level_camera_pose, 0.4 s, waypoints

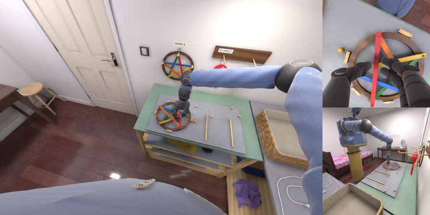R 146 796 553, 0 100 1, -100 0 -7, 23, tips 0 -23 177, 15 22 178, -15 22 178. Base. Camera 886, 0 78 62, 100 0 0
R537699388500600501400500493023t500500500i500500500m500500500 B500500500

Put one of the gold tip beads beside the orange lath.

R550696399500598522412510453023
